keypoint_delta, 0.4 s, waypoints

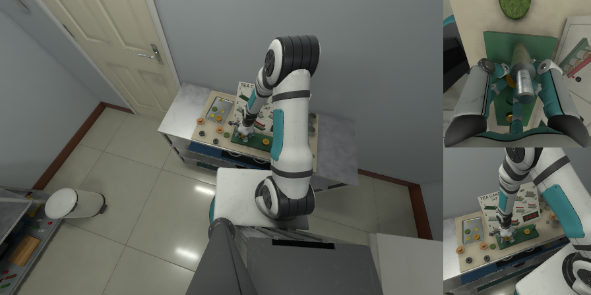R 148 871 471, 0 100 0, 91 0 40, 39, tips 0 -27 146, 25 -9 146, 16 22 146, -16 23 146, -26 -8 146. Base. Camera 919, 0 92 40, 100 0 0

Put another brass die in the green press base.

R500500500497500498505500502t500499500i501500500m500501500r499502500l499500500 B500500500
